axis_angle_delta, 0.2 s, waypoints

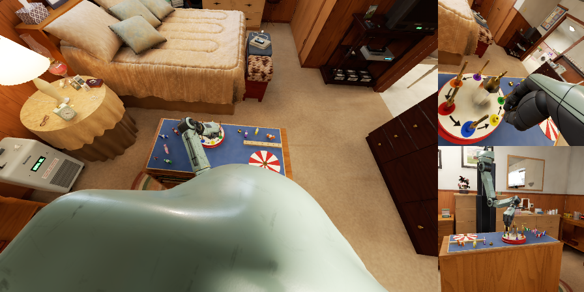R 530 250 891, 1 -10 -99, 83 -56 7, 0, tips 20 46 148, 31 65 150, 8 66 150, -13 52 68. Base. Head 21 62. Camera 69 24 1696, 45 17 -88, 37 -93 0

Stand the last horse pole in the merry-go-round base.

position: 0.0 -0.1 -1.1; rotation: 0.86 0.51 0.00 0.8; gripper: 0.0; thumb: 0.1 0.9 -0.3; index: -0.1 -0.4 -0.2; middle: 0.0 -0.4 -0.2; ring: 0.0 -0.1 0.0
base: 0.0 0.0 0.0
head: -0.1 0.0
